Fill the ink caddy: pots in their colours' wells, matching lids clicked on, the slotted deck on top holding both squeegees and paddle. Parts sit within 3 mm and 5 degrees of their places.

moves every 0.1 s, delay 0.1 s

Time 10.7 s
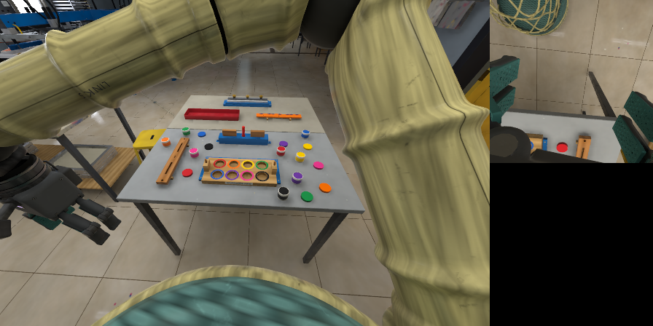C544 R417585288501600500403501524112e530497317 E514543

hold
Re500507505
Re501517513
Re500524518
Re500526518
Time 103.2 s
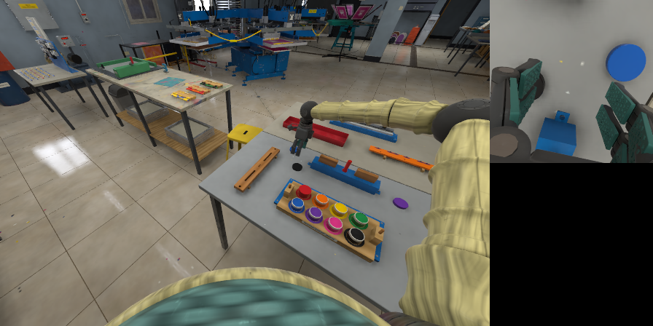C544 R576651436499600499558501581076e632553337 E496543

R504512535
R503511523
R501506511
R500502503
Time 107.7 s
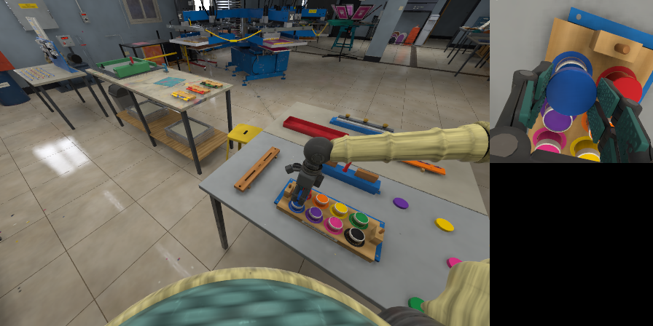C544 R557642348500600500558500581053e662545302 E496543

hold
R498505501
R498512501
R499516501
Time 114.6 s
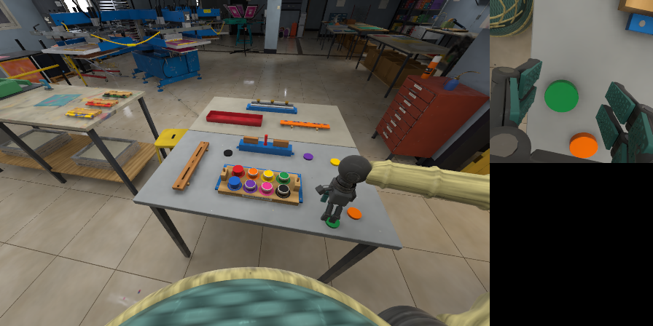C544 R586652336499600500528501596076e680565269 E496543

R517515492500492499500
R507509497500496499500
hold
R499499500
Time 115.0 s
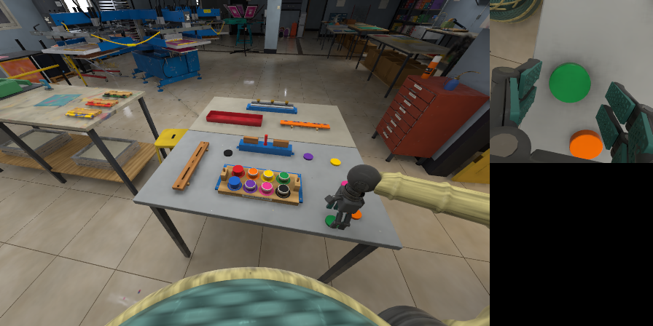C544 R592657333500600500518500598076e683574258 E496543

R500499499
hold
R500501500
R500505500
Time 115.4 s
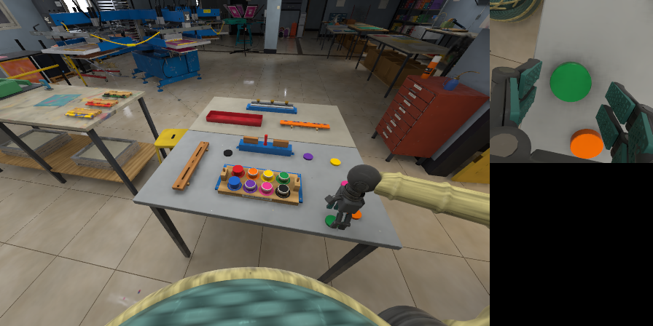C544 R592657333500600500518500598076e683574258 E496543

R501510499
R501514499
R500515499
R500512499
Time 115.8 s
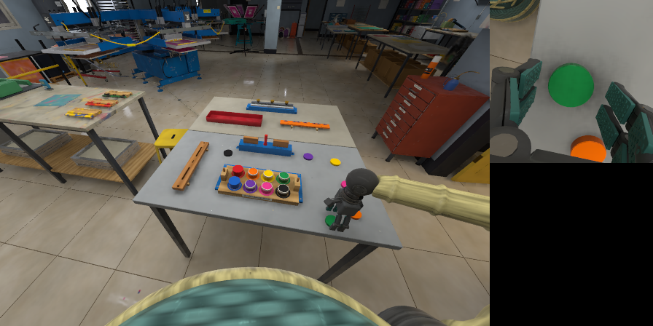C544 R593662333500600500518500598076e683574259 E496543

R500509500
R500505500
hold
R499500500
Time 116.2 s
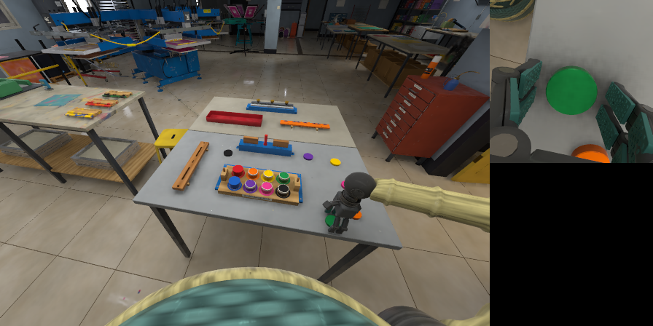C544 R593665333500600500518500598076e682574260 E496543

R499500500500500500469
hold
hold
hold
hold
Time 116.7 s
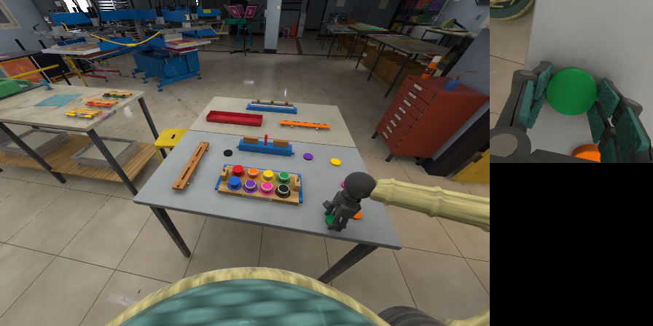C544 R593665333500600500518500598053e682574260 E496543

hold
R498486501500500500490
R496472504
R490464512
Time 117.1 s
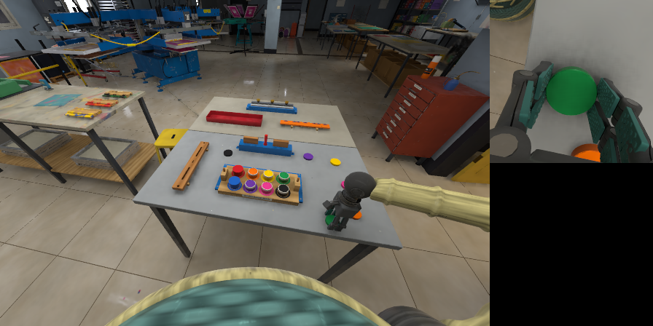C544 R593663333500600500518500598053e682574259 E496543

R483463520
R477465529
R474470533e483463545
R471474535e480466547
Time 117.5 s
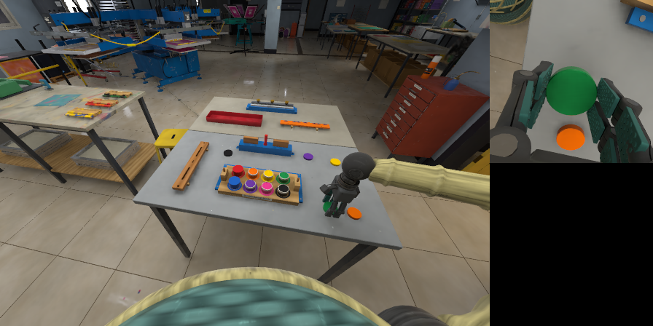C544 R586648341500600500518500598053e679564270 E496543

R470477536e476467547
R470481538
R469485539
R468487540
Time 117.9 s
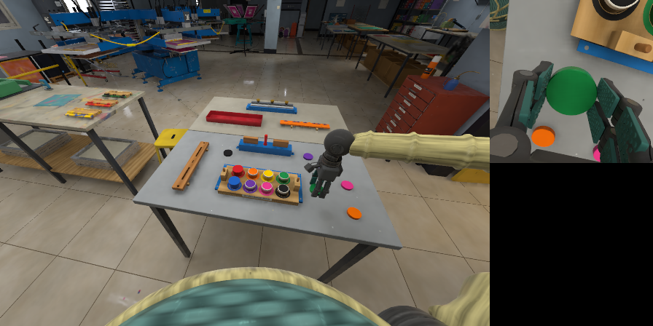C544 R574638357501600499518501598053e669549291 E496543

R469490540
R468494540
R468500539
R471507537
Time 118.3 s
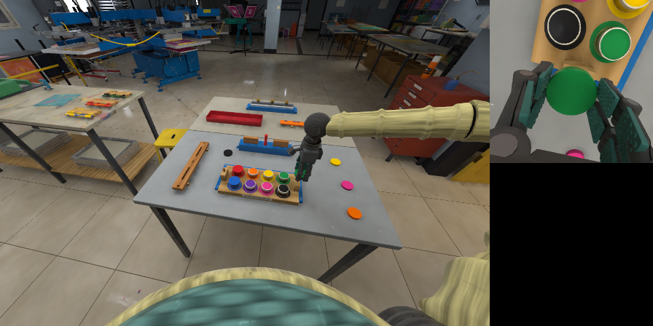C544 R560634374500600499518501598053e654538310 E496543

R476515532e474504531
R485519521
R493520510
R499512503
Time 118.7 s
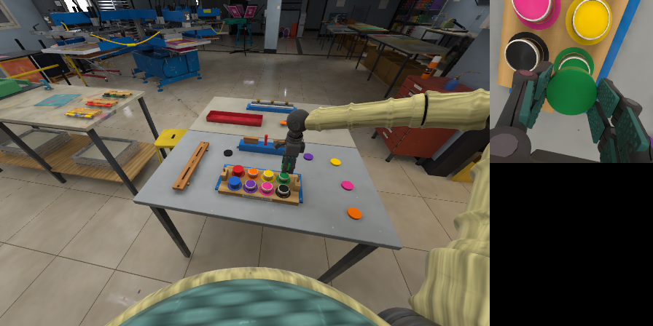C544 R550640388500600499518501598053e642539324 E496543

R500504500
hold
hold
hold
hold
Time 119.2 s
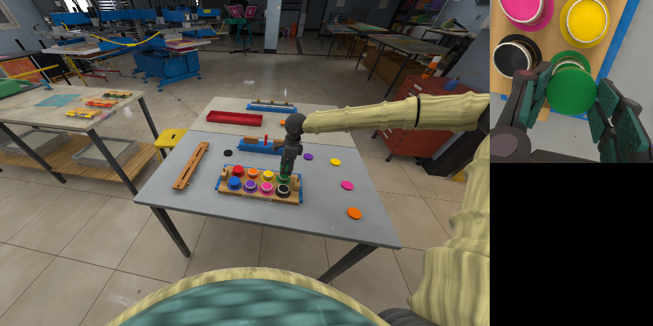C544 R549643389500600500518500598053e641540325 E496543

R500500499
R500500499
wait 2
R500506499
R499513498
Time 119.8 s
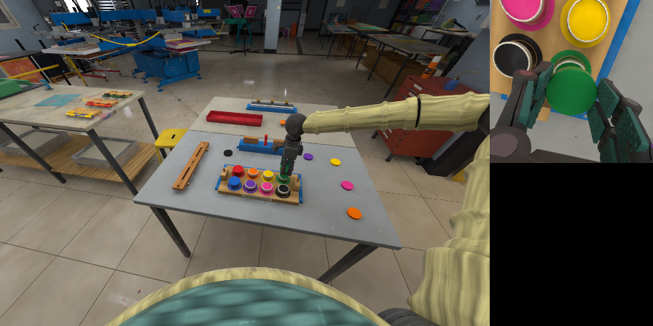C544 R550643389500600500518500598053e641540325 E496543

R499517498
R500516499
R500516499
R499516499
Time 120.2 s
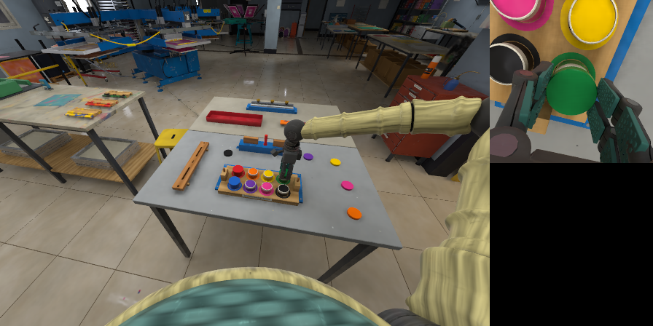C544 R550650388500600500518500598053e641542326 E496543

R499515500
R500513500
R500511500
R500509500
